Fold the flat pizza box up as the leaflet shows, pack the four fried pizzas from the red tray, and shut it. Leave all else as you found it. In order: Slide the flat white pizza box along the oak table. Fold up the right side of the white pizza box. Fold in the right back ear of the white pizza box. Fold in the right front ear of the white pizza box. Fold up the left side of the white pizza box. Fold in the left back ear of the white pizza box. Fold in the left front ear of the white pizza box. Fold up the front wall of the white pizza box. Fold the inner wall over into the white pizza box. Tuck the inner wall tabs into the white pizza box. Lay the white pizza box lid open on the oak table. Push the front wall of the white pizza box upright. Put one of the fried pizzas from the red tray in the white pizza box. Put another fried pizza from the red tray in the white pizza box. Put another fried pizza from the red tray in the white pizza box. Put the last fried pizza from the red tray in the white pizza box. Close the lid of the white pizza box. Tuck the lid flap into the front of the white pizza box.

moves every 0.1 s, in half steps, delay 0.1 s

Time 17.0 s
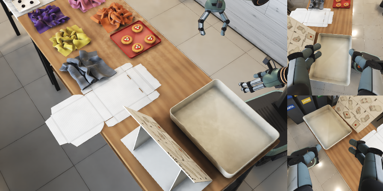C556 R572743503496576435401490495072t500455645i512544646m488544646e636740568 L601742434451576542573510568072t500545646i512456647m488456647e693741433

B502452534
B502456532
B501460529
B501463527
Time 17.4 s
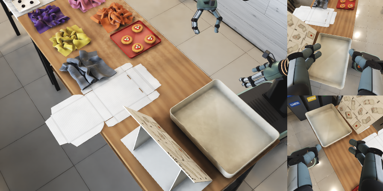C556 R566743506503576435402490484072t500455645i512544646m488544646e622740577 L602743441446576537566510575072t500545646i512456647m488456647e693741450

B501466524
B501470521
B501474519
B500478517
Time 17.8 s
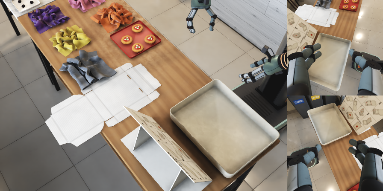C556 R561743508508576436403490477072t500455645i512544646m488544646e612740584 L602743445444576533560510580072t500545646i512456647m488456647e692741462

B500482514
B500485510
B500489507
B500494505
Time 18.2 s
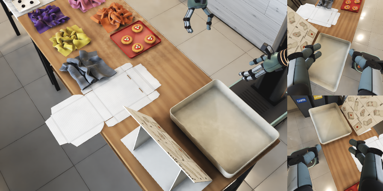C556 R558743509510576436404490473072t500455645i512544646m488544646e606740587 L602743448443576530556510582072t500545646i512456647m488456647e692741468

hold
hold
hold
hold
